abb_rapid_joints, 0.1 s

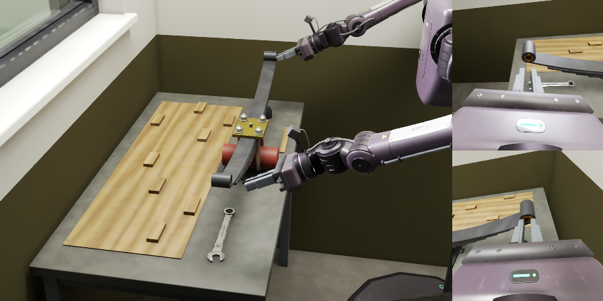R joints 94 93 -123 109 3 -15 -90, 568 -441 222, 90 2 -44, 0 -100 -5, 13. L joints 90 100 -123 118 7 -22 -106, 525 439 223, 90 6 -43, -1 -99 -16, 13. Torso joints 775. Base. Camera 326 1664 988, 18 -86 -48, -98 -20 -1
T_ROB_R: MoveAbsJ [93.9,93.2,-123.2,108.7,3.1,-14.6,-90.3], vmax, fine, tool0;
T_ROB_R: g_MoveTo 12.9;
T_ROB_L: MoveAbsJ [90.3,100.3,-122.5,117.8,7.2,-21.9,-106.3], vmax, fine, tool0;
T_ROB_L: g_MoveTo 12.6;
Set_torso [774.5];
Set_base [0.0,0.0,0.0];

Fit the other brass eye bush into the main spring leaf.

T_ROB_R: MoveAbsJ [93.9,91.9,-123.2,107.7,3.3,-15.0,-89.6], vmax, fine, tool0;
T_ROB_L: MoveAbsJ [90.3,100.0,-122.6,117.6,7.1,-22.0,-106.1], vmax, fine, tool0;
Set_base [0.3,0.0,0.0];
